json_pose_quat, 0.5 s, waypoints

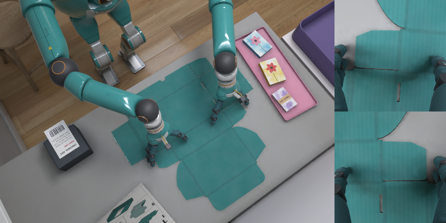R 778 -132 842, 44 4 -90, 1 -100 -4, 126, tips 0 -75 146, 12 74 147, -12 76 146. L 782 139 842, 44 -4 -90, 0 -100 4, 126, tips 0 75 145, 12 -74 147, -12 -76 146. Base. Camera 933 -256 1948, -24 17 -96, 56 83 1
{"right": {"position": [0.778, -0.132, 0.842], "rotation": [0.022, -0.974, 0.000, -0.226], "gripper": 0.126, "thumb": [0.000, -0.075, 0.146], "index": [0.012, 0.074, 0.147], "middle": [-0.012, 0.076, 0.146]}, "left": {"position": [0.782, 0.139, 0.842], "rotation": [0.021, 0.973, 0.005, 0.228], "gripper": 0.126, "thumb": [0.000, 0.075, 0.145], "index": [0.012, -0.074, 0.147], "middle": [-0.012, -0.076, 0.146]}, "base": [0.000, 0.000, 0.000]}

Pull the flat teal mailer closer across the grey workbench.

{"right": {"position": [0.698, -0.125, 0.840], "rotation": [0.030, -0.974, 0.005, -0.223], "middle": [-0.012, 0.071, 0.149]}, "left": {"position": [0.702, 0.132, 0.840], "rotation": [0.026, 0.974, 0.008, 0.226], "middle": [-0.012, -0.072, 0.148]}}
